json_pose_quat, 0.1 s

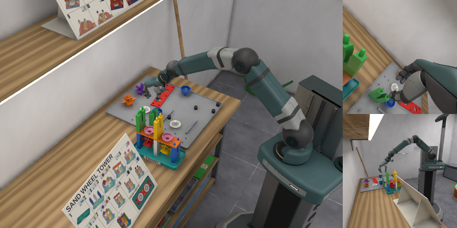R 266 -656 221, -6 -2 -100, 36 -93 0, 33, tips 15 23 125, 21 70 125, 4 71 125. Base. Camera 1069 475 1332, -48 -58 -66, -79 61 3
{"arm": {"position": [0.266, -0.656, 0.221], "rotation": [0.004, 0.983, 0.183, -0.031], "gripper": 0.033, "thumb": [0.015, 0.023, 0.125], "index": [0.021, 0.070, 0.125], "middle": [0.004, 0.071, 0.125]}, "base": [0.000, 0.000, 0.000]}

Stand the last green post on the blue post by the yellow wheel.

{"arm": {"position": [0.268, -0.660, 0.184], "rotation": [0.005, 0.983, 0.183, -0.030], "thumb": [0.015, 0.022, 0.125]}}
